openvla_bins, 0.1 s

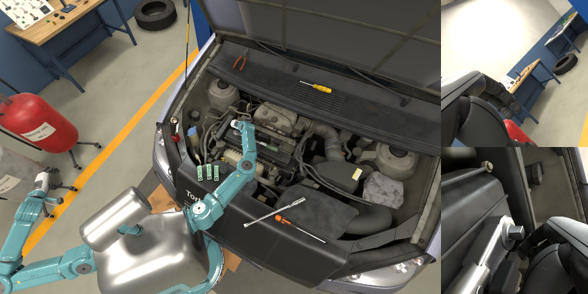R 128 -144 1408, 35 -3 93, -85 -43 30, 36, tips 8 12 124, 14 80 125, 6 45 63. L -778 146 991, -11 0 99, 32 95 4, 46, tips 15 -16 124, 21 -77 125, 4 -77 125. Base. Camera 2006, -7 -48 -88

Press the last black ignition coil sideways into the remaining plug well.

127 126 126 127 129 128 55 128 128 128 128 128 128 128 128 128 128 128 128 128 128 128 122 128 128 128 128 128 128 128 128 128 128 128 128
